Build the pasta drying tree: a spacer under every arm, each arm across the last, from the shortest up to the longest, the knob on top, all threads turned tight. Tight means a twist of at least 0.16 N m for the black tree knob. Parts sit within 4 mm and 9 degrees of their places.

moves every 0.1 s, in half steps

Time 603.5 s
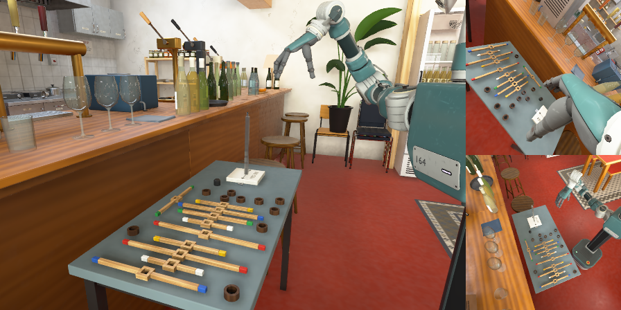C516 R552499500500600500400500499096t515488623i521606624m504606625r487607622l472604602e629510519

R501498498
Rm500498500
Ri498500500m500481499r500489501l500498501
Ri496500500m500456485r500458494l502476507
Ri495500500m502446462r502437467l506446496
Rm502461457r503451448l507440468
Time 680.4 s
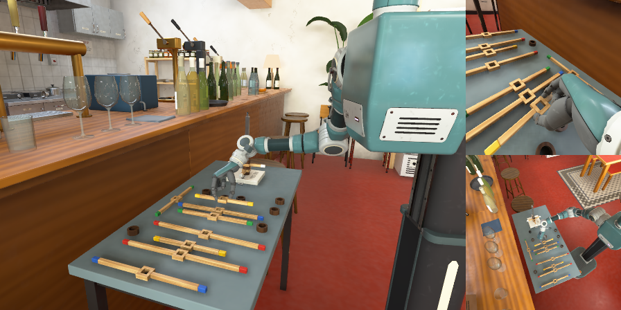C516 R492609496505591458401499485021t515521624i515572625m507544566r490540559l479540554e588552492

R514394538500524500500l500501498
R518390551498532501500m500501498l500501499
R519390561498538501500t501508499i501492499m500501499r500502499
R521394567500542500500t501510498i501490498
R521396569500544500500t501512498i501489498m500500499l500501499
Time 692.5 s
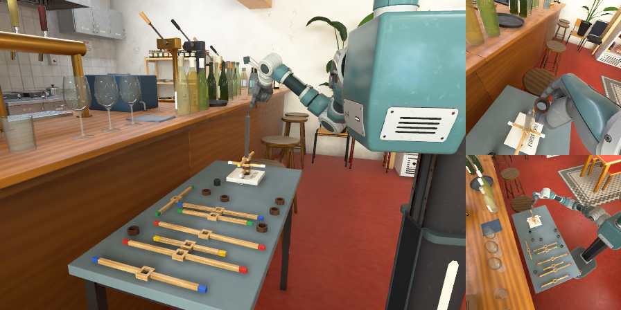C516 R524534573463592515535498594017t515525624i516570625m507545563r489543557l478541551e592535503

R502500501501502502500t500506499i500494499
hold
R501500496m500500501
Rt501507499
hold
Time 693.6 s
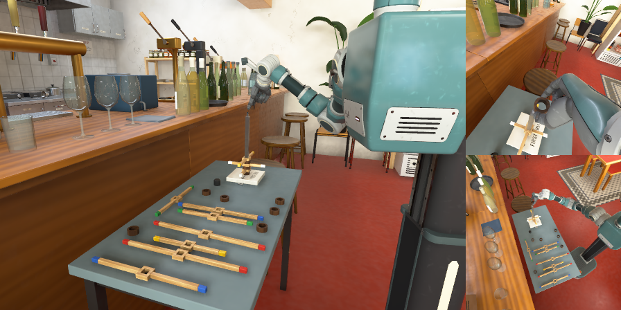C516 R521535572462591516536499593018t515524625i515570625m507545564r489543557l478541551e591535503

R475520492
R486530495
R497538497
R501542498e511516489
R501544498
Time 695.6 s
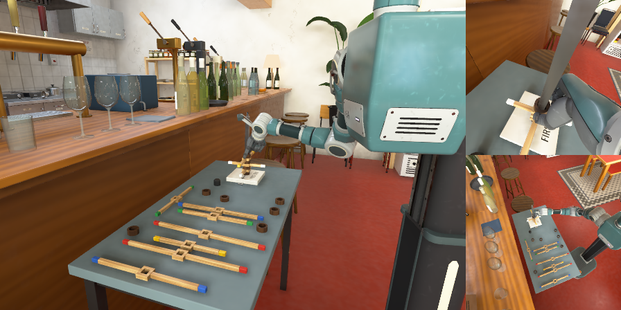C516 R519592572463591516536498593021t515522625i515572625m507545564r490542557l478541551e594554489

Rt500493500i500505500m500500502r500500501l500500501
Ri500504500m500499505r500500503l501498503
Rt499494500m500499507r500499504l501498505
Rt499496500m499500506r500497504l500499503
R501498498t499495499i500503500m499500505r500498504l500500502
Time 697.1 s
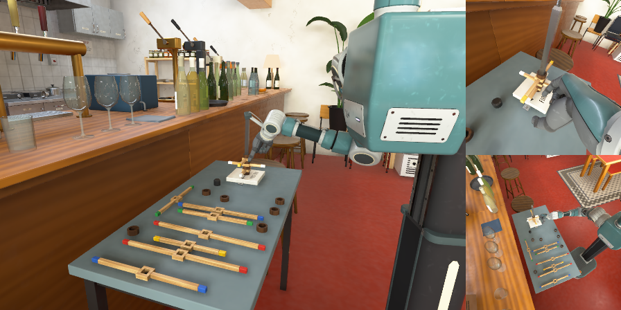C516 R520585538461591510519497598030t515515625i515578625m506544574r490540566l479539560e610557477

R444502381500476500500e496514485
R445504382498474501500e490514486
R445508382498474501500e484516488
R445508382500474500500e480516489
R446510380500472500500e476516490
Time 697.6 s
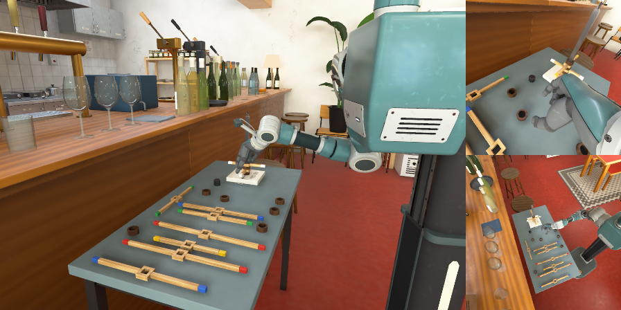C516 R504586507460591501496497600030t515515625i515578625m506544574r490540566l479539560e607561473

R446512380498470501500e474518488
R449516381498470501500e472520487
R449518381500470500500e469520486
R451520381500468500500e467520484
R453522382498468501500e466520480
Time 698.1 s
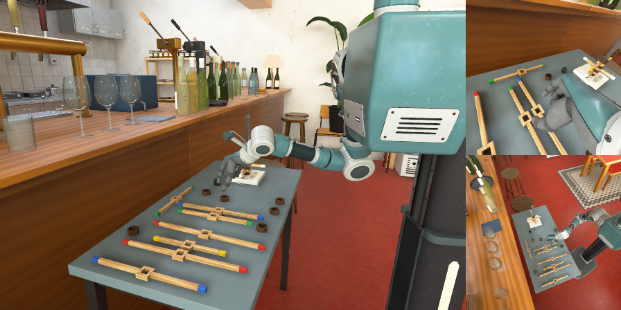C516 R490591475461592490468497595030t515515625i515578625m506544574r490540566l479539560e598567469

R455526382498466501500e465522479
R455530382500466500500e463520477
R456534384500468500500e462520473
R458538387498468501500e461518471
R462544400498472501500e465518472
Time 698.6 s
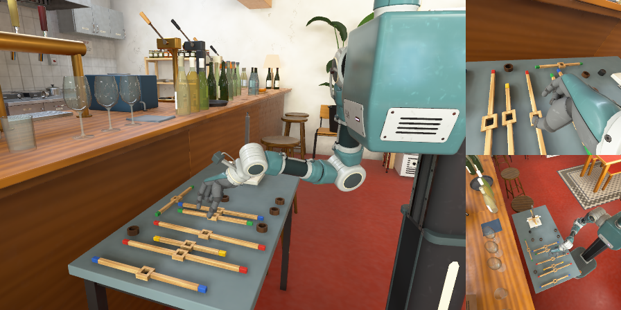C516 R477600444466592478442498581030t515515625i515578625m506544574r490540566l479539560e588573461

R465546418500478500500e468514476
R475538449500488500500e478508481
R486528473e490504488
R495516489e499502496
Re500502500
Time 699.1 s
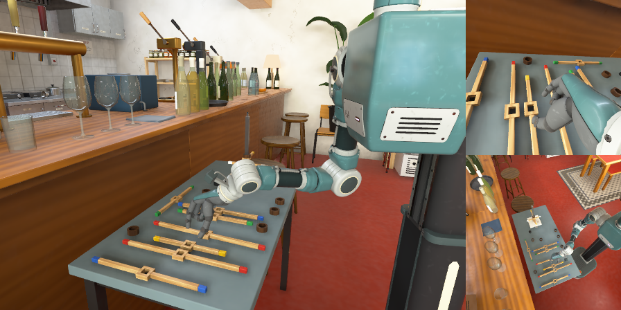C516 R472608434468592476436498576030t515515625i515578625m506544574r490540566l479539560e582575456

hold
hold
R502498499501498502500
hold
R499504496500500500500
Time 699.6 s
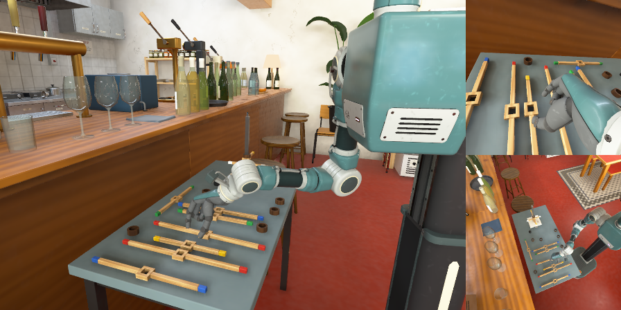C516 R472608434468592476435497576030t515515625i515578625m506544574r490540566l479539560e582575457

R491510490
R486522485
R483534482
R488538485t500505500i500495500
R493532491
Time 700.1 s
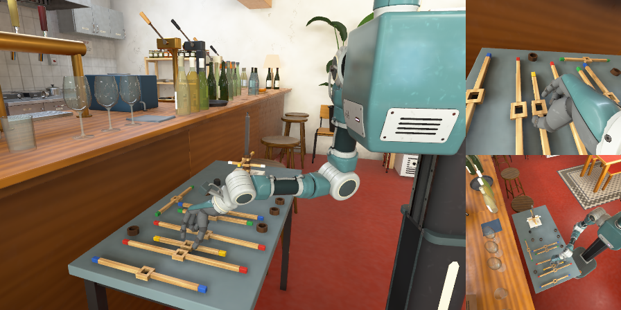C516 R469616431468592476435498576027t515518625i515575625m506544574r490540566l479539560e580576453

R499520498t500505500i500495500
R502508499t500504500i500495500
Rt500499500i500495500
R501502498t499504499i500496499
Rt500510498i501491498m500500498r500501498l500500498
Rt500517496i502486496m500500497r500500497l501500497
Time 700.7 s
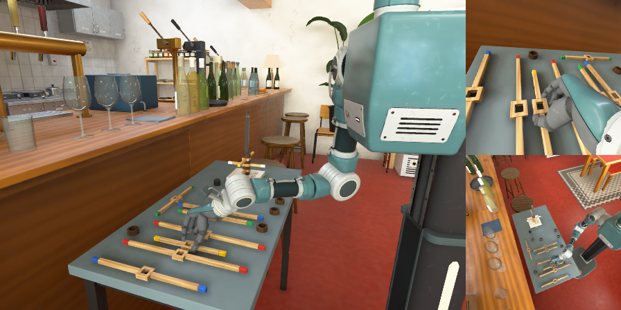C516 R468617431468592476435498576023t516519624i515571625m507544573r490540565l478539559e580577452

Ri502486497m500500497r500500497
R502492499t500517497i501485497m500500497r500500497l501501497
R500480500t500516497i501485497m500500497r500500497
R501456504t501513498i502487497m500500497r500500497l500500498
R506430513t501508499i502491498m500500497r500501497l500500498e497492526
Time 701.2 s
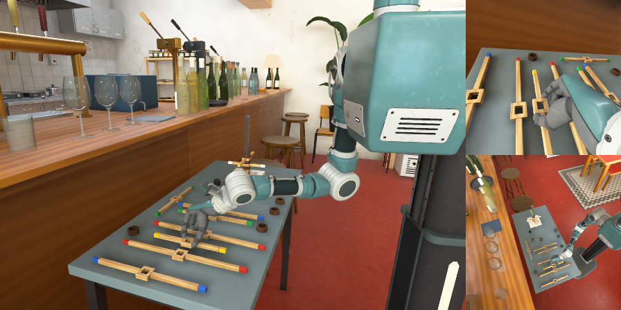C516 R469613431468592476435498576021t515521624i515571625m507544568r490540560l479540555e579576453

R514414536t500506499i501493499m500500497l500500498
R522410564t500508499i500493499m500500497r500501498l500501498
R532414587500498500500t501510498i501491498r500501498
R535420598t501508499i501492499m500501498l500501499
R537426604i501493499r500501499l500501499e535450590
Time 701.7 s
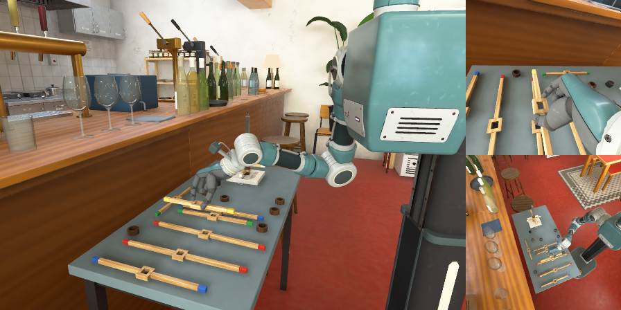C516 R475591450468591475435498576022t515521624i515571625m507544564r490542557l478541552e584570469

R537428606e539442589
R537428606t500507499e543434581
R537430606m500500501
R537432606
R538432608
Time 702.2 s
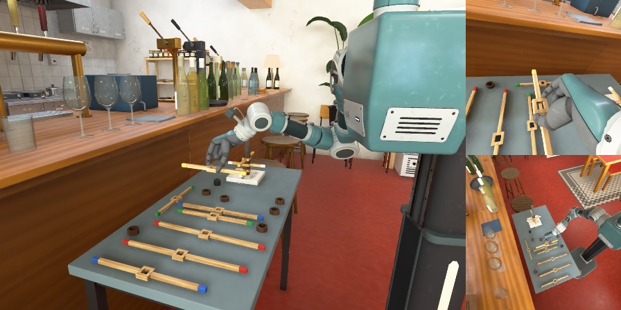C516 R485572479468591475435498576022t515521624i515572626m507545564r490542557l478542551e595553489

R538432608
R537434610
R537434610t501508498i501492498l501500501
R537434612
R539436612t501510498i501490498m500500499
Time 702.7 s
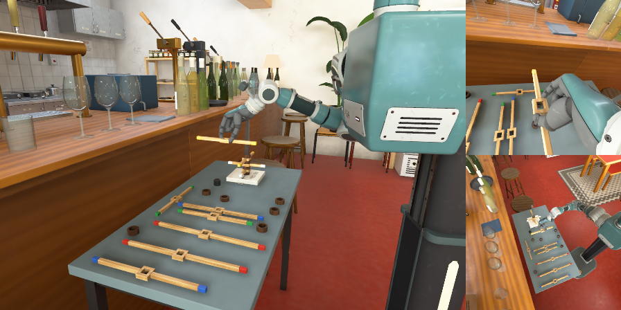C516 R495555509468591474435498576022t515520624i515571625m507545564r490542557l479542552e605541495

R539438612t500512498i501489498r499501499l500500499
R540440614t500513498i501487497
R540444615t501515498i502486497
R540446615t501516497i502484496
R540450615m500500499
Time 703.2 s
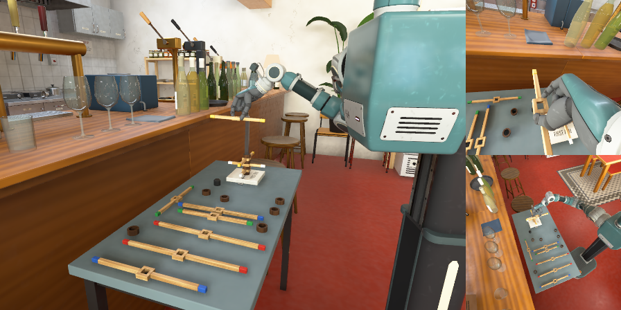C516 R507540540468591473435499576021t515521624i515571625m507545563r490543556l478542551e604534500

R541456617i502483496e481458530
R542464621e479452531
R542476615e475452530
R539490603
R531500583
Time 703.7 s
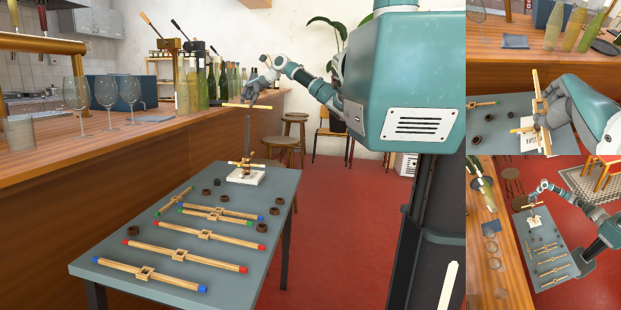C516 R518532570467590472434499575021t515521624i515571625m507545563r490543556l478542551e598523507

R519506555
R511506526
R504502507
Rt501511498i502488498
Rt500507499i501492499
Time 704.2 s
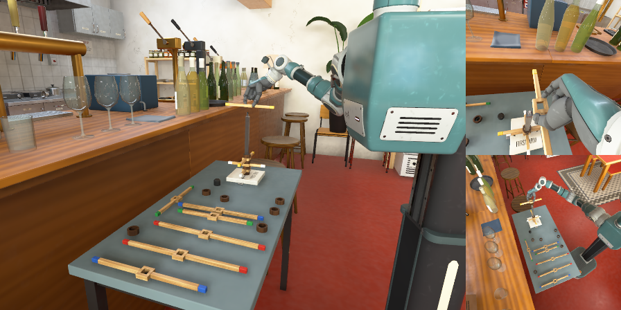C516 R521533578468591473434499575022t515521624i515571625m507545563r490543556l478542551e595520509

Rm500500501
R500500492r500500501l500500501
R495502481499500498500
R493508473497500497500
R493518473497498497500
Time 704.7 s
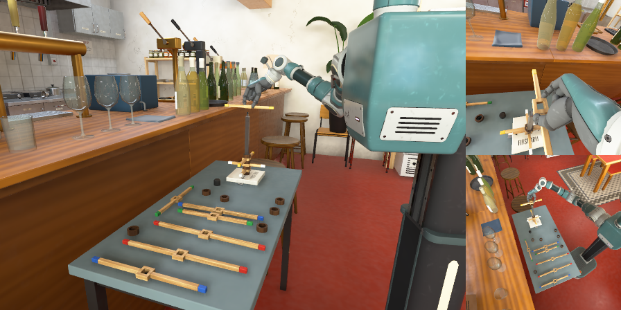C516 R520534576468591472434500575022t515521625i515572626m507545563r490543557l478542552e596521509

R494528479
R497536488
R501540496
R501538498
R501544498
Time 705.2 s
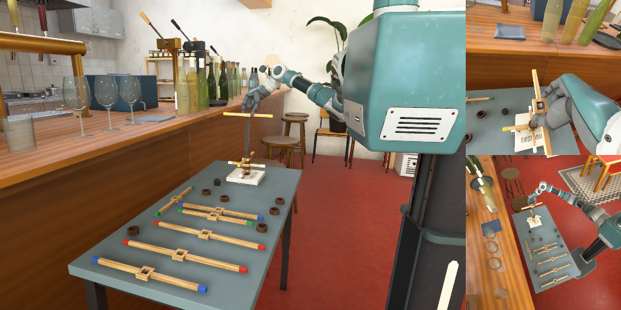C516 R519544573470591471434502575022t515521625i515572626m507545563r490543557l478542552e597526507

R501558496e507512494
R501572498e504518491
R501586498e499526488
R499590498
R501594498
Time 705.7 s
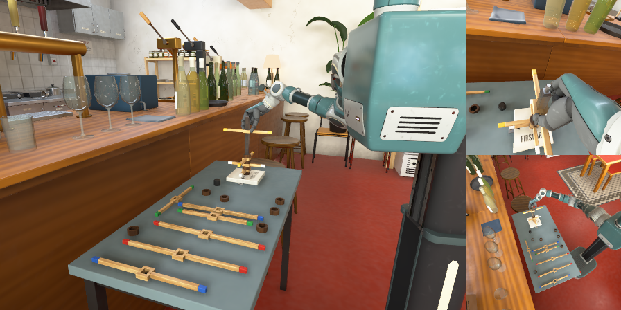C516 R519564573470591471434502575022t515520625i515571626m507545563r490543557l478542552e598532503

R501588498500502500500
R501586498
R501570498500500500500
R501550498
R501532498t500504499i500496499
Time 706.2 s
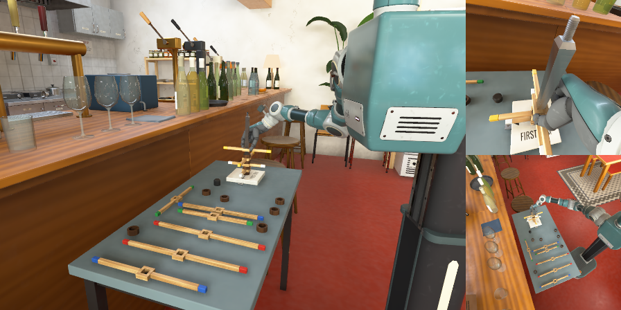C516 R518585572470591470433503575022t515520625i515571626m507545563r490543557l478542552e595539500

R501522498t499500500i500499500
R501512498t500499500i500501500
Rt500499500i500502500
Rt500498500i500503500
Rt500498500i500503500
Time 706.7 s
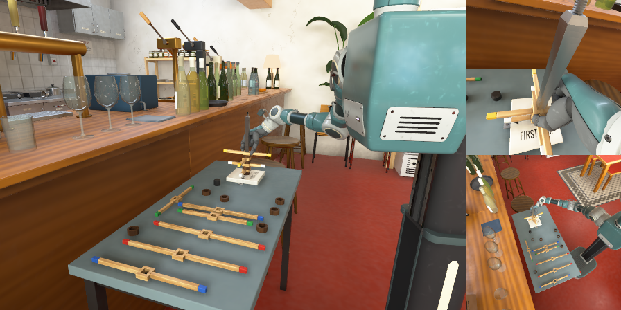C516 R518588572470591470433502575026t515518625i515574626m507545563r490543557l478542552e594540500

Rt500495500i500505500m500499504r500500502l500500501
Rt500497500m500500506r500500504l501497503
Rt500499500m500500506r500498506l501499503
R501496496m500500506r500500504l501498504
Rt500501500m500499505r500500502
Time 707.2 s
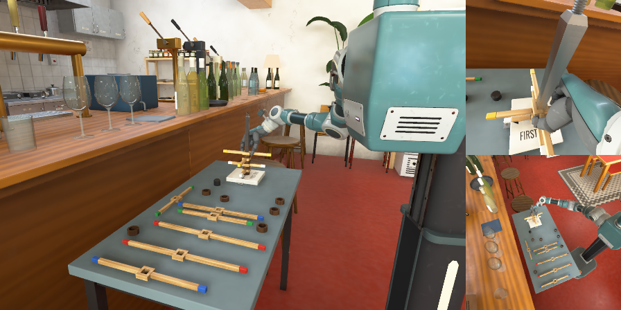C516 R518588572470591470434502575032t515514625i515578626m507544571r490541563l478540556e594540500

Rr500500502l501499503
hold
hold
R501484498r500499501l500500501
R504472501
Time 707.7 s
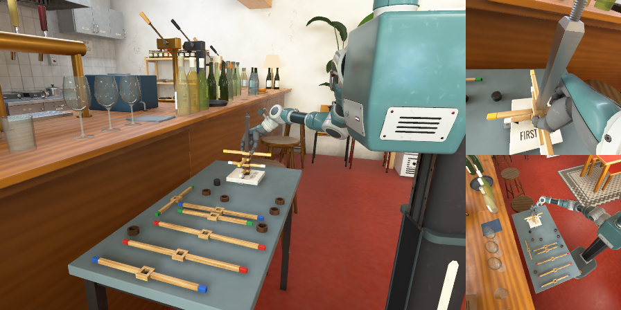C516 R519586572470591470434502575031t515515625i515578626m507543574r490541565l479539559e594540500

R515464510r500499501
R529464521t500501500i500499500
R545468527t500506499i501494499
R553476521t500502500i500498500
R552482494500496500500t500506499i500495499
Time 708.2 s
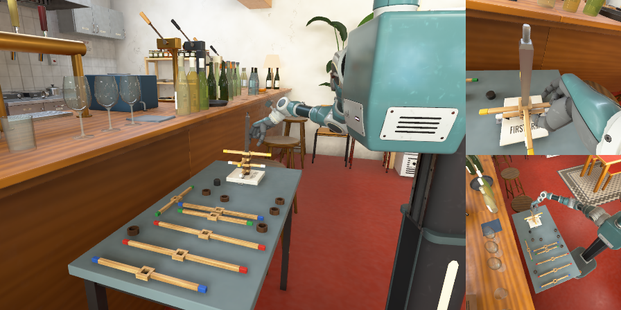C516 R528579578470591470433502575026t515518624i515575625m507543574r490540566l479539559e597536502

R548488462t500499500i500502500
R543494424502494499500e569526456
R540500396502492501500e581534438
R533510379501490502500
R526520375498490501500
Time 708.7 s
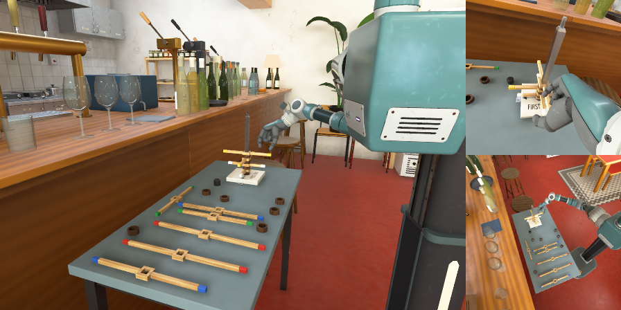C516 R539579555471591470429501570027t515518624i515576625m507543574r490540566l479539559e615543488

R519528372498490501500
R515532373501490502500
R511538375501490502500
R509540375498490501500
R508542378498490501500
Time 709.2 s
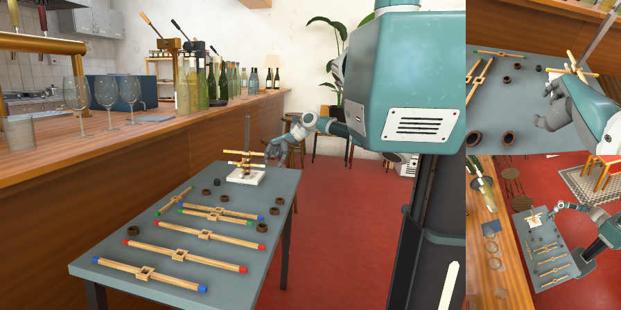C516 R543588522474591468423500564027t515518624i515576625m507543574r490540566l479539559e628551464

R508546378501490502500
R506550378501490502500
R503552383500492500500
R500554401498494501500
R495554421498494501500
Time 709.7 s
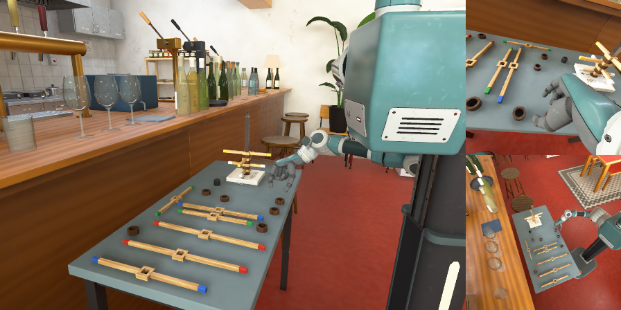C516 R544602492475591467419499558027t515518624i515576625m507543574r490540566l479539559e634554440

R492546448500496500500
R491532474
R493516489
hold
hold
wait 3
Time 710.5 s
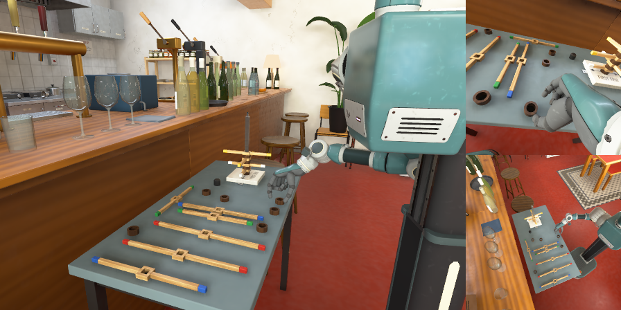C516 R542608487476591466418499557027t515518624i515576625m507543574r490540566l479539559e633556434

R498500501
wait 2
R498500499
hold
R497502497
R493510491
R489518484e502498506
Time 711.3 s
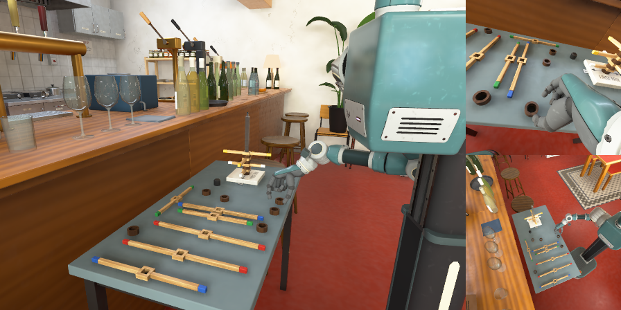C516 R541609486476591466418499557027t515518624i515576625m507543574r490540566l479539559e633556434

R486530479e508492514
R485540477t500502500i500498500e507490519
R489538482t500505500i500496500e505494517
R495530491e502496516
R499516498t500504500i500496500e501498510
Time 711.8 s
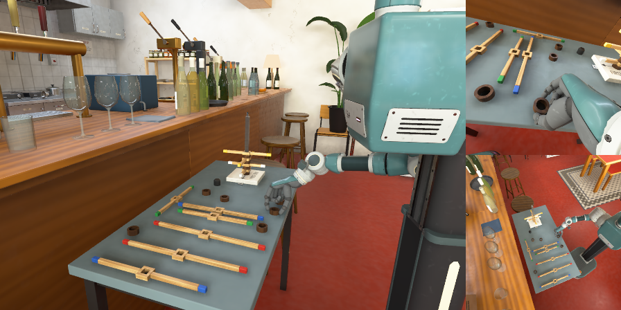C516 R539618483476591467418499557021t516522624i515573625m507543574r490540566l479539559e634555437

Rt500503500i500496500
Rt499503500
R498502499t499499500i500501500
Rt499505499i500495499m500500499
Rt500512498i501489498m500500497r500500497l501501498
R499500498t500516496i502485496
R498488499t500516496i502487497m500500497r500500497l501500497
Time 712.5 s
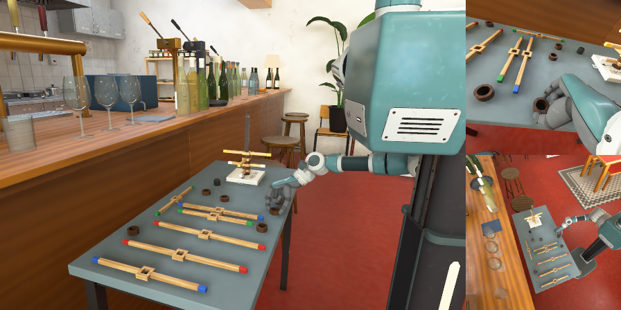C516 R539618483476591467418499557017t516524624i515569625m507543571r490540564l479539558e634554438

R498470501t500513497i501488498m500500497r500500497l501500498
R497440505t501508499i501493499m500500497l500500498
R495416514500502500500t501506499i501494499m500500497r500500497l500500498
R493400535498504501500m500500497l500500498
R489392557498506501500m500500497r500501497l500501498
